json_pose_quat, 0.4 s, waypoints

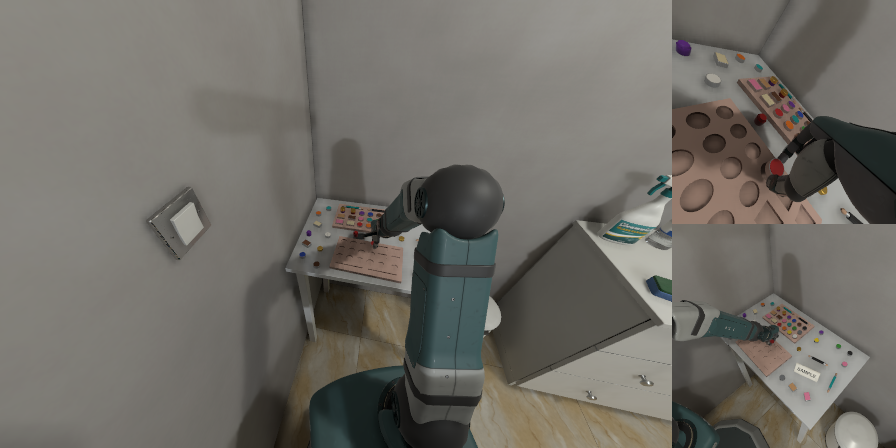R 581 -78 41, 1 0 -100, 98 -17 1, 11, tips 15 29 124, 16 64 125, 6 45 63. Base. Camera 22 160 687, 72 -11 -68, -15 -99 0
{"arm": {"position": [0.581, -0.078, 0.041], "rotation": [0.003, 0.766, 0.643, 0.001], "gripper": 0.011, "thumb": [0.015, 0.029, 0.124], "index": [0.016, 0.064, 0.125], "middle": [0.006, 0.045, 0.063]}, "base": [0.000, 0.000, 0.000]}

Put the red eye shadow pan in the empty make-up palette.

{"arm": {"position": [0.583, -0.078, 0.036], "rotation": [0.002, 0.767, 0.642, 0.001], "gripper": 0.000, "thumb": [0.016, 0.039, 0.121], "index": [0.017, 0.055, 0.123]}}
